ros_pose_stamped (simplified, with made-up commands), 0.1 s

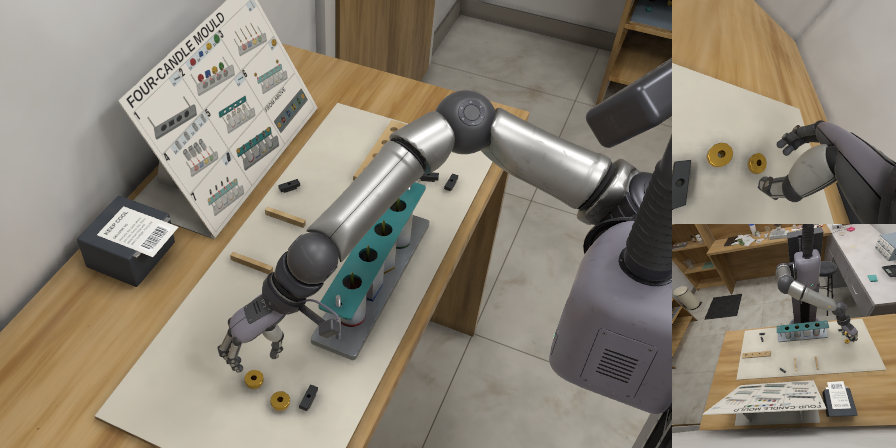R 520 179 70, -1 0 -100, 73 68 -1, 42, tips 13 12 104, 20 67 105, 5 67 105, -8 34 56. Base. Camera 123 739 1063, 30 -63 -72, -90 -43 0
pose: {position: {x: 0.5198, y: 0.1792, z: 0.0704}, orientation: {x: -0.397, y: -0.918, z: 0.002, w: 0.003}}
gripper: {position: 0.0417}
thumb: {thumb_x: 0.0128, thumb_y: 0.0124, thumb_z: 0.1045}
index: {index_x: 0.0197, index_y: 0.0669, index_z: 0.1052}
middle: {middle_x: 0.0049, middle_y: 0.0666, middle_z: 0.1050}
ring: {ring_x: -0.0082, ring_y: 0.0341, ring_z: 0.0558}
base: {forward: 0.0000, left: 0.0000, turn_left: 0.000}

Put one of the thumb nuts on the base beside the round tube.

pose: {position: {x: 0.5231, y: 0.1881, z: 0.0496}, orientation: {x: -0.386, y: -0.922, z: 0.000, w: 0.001}}
gripper: {position: 0.0419}
thumb: {thumb_x: 0.0129, thumb_y: 0.0122, thumb_z: 0.1045}
index: {index_x: 0.0199, index_y: 0.0673, index_z: 0.1054}
ring: {ring_x: -0.0082, ring_y: 0.0341, ring_z: 0.0559}
base: {forward: 0.0001, left: 0.0000, turn_left: 0.000}
